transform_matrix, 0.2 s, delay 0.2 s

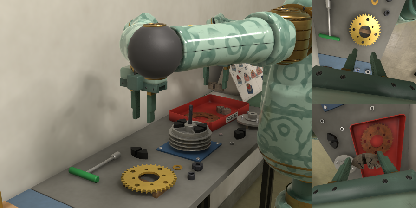R 416 -230 1002, 0 1 -100, 100 -6 0, 66. L 359 305 1051, 1 0 -100, -100 1 -1, 34. Base. Camera -196 1081 1402, 53 -79 -32, -83 -56 0
right matrix: 0.063 0.998 0.001 0.416 0.998 -0.063 0.007 -0.230 0.007 0.000 -1.000 1.002; gripper: 0.066
left matrix: -0.010 -1.000 0.005 0.359 -1.000 0.010 -0.003 0.305 0.003 -0.005 -1.000 1.051; gripper: 0.034
base: 0.000 0.000 0.000

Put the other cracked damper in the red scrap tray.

right matrix: 0.082 0.997 -0.003 0.426 0.997 -0.082 0.000 -0.335 0.000 -0.003 -1.000 0.949; gripper: 0.060
left matrix: -0.010 -1.000 0.005 0.359 -1.000 0.010 -0.002 0.305 0.002 -0.005 -1.000 1.051
